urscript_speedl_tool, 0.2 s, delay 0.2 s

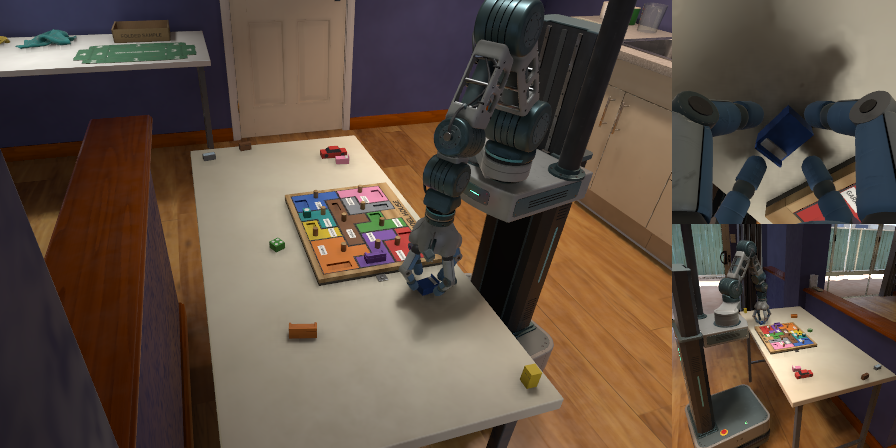R 226 697 826, 0 100 0, -44 0 90, 55, tips 0 -37 157, 37 0 157, 0 37 157, -37 0 157. Base. Camera 729, 1 56 83, 100 -3 0

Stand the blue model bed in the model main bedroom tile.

speedl(in_tool([0.000, 0.000, 0.000, 0.00, 0.00, 0.00]), a=5)
rq_move(186)
set_thumb([0.000, 0.015, 0.000])
set_index([-0.013, 0.000, 0.000])
set_middle([0.000, -0.013, 0.000])
set_ring([0.013, 0.000, 0.000])
set_base([0.000, 0.000, 0.00])
